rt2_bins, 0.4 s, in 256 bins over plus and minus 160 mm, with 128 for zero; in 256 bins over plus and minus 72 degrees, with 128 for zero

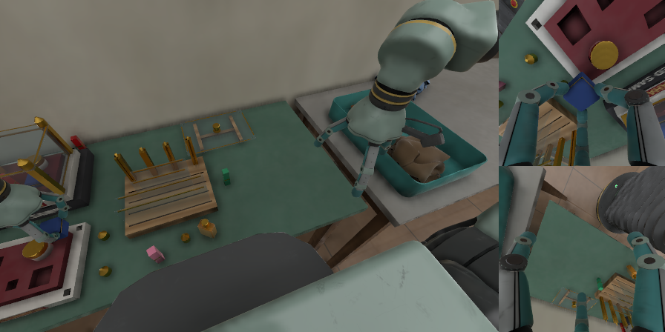R 299 -340 274, 0 0 -100, 0 100 0, 142, tips 0 -82 147, 71 41 147, -71 41 147. L 462 361 124, 1 -1 -100, 17 98 -1, 44, tips 0 30 146, 27 -15 146, -27 -15 146. Base. Camera 93 -26 634, 58 -21 -79, -34 -94 0

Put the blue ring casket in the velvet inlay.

0 128 128 128 128 128 128 0 128 128 128 128 128 128 128 128 128 87 155 117 128 127 121 201 128 128 128 128 126 128 128 128 128 128 128 128
